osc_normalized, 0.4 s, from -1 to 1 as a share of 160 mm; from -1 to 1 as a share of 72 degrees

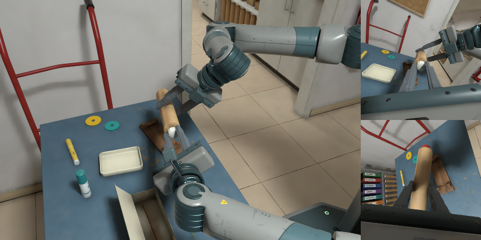R 660 -339 995, 52 -45 -73, -70 27 -66, 44. L 690 -200 1020, -20 -96 -17, -86 9 51, 26. Camera 885 358 1544, -28 -73 -63, -93 36 -1

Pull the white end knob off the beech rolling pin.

[0.000, 0.000, 0.000, 0.000, 0.000, 0.000, 0.47, 0.003, 0.013, -0.001, 0.124, 0.610, 0.111, 0.73]
